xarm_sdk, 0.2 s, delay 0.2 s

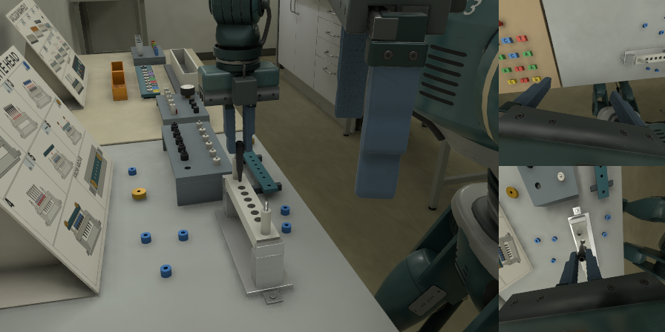R 388 -15 164, -1 0 -100, -94 -33 0, 15. L 273 351 341, 0 0 -100, 0 -100 0, 110. Base. Camera 325 633 458, 7 -89 -46, -100 -7 0
right.set_servo_cartesian([387.8, -15.3, 164.0, 179.7, 0.3, -70.5])
right.set_gripper_position(116)
left.set_servo_cartesian([272.7, 351.4, 341.4, 180.0, -0.1, 0.1])
left.set_gripper_position(850)
base.move(0.0, 0.0, 0.0)

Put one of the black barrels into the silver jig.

right.set_servo_cartesian([385.7, -16.9, 154.5, 179.8, 0.3, -70.5])
right.set_gripper_position(0)
